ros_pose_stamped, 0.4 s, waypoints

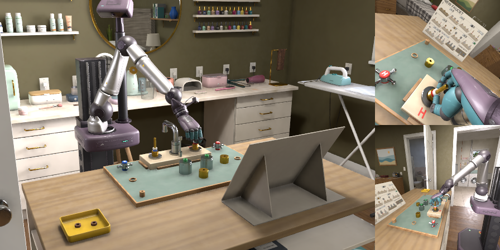R 491 305 80, 1 12 -99, 99 13 3, 8, tips 17 29 106, 19 58 108, 7 45 64, -10 42 57, -22 41 52. Base. Camera 2002 -533 674, -85 45 -28, 47 89 1
pose: {position: {x: 0.4908, y: 0.3046, z: 0.0799}, orientation: {x: -0.658, y: -0.751, z: -0.049, w: 0.034}}
gripper: {position: 0.0078}
thumb: {thumb_x: 0.0171, thumb_y: 0.0288, thumb_z: 0.1062}
index: {index_x: 0.0186, index_y: 0.0584, index_z: 0.1081}
middle: {middle_x: 0.0065, middle_y: 0.0448, middle_z: 0.0640}
ring: {ring_x: -0.0096, ring_y: 0.0423, ring_z: 0.0573}
little: {little_x: -0.0217, little_y: 0.0413, little_z: 0.0518}
base: {forward: 0.0000, left: 0.0000, turn_left: 0.000}

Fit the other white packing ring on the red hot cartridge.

pose: {position: {x: 0.4913, y: 0.3051, z: 0.0802}, orientation: {x: -0.658, y: -0.751, z: -0.049, w: 0.034}}
gripper: {position: 0.0094}
thumb: {thumb_x: 0.0171, thumb_y: 0.0268, thumb_z: 0.1063}
index: {index_x: 0.0187, index_y: 0.0605, index_z: 0.1082}
middle: {middle_x: 0.0066, middle_y: 0.0443, middle_z: 0.0642}
ring: {ring_x: -0.0097, ring_y: 0.0425, ring_z: 0.0573}
little: {little_x: -0.0214, little_y: 0.0413, little_z: 0.0517}
base: {forward: 0.0000, left: 0.0004, turn_left: 0.000}
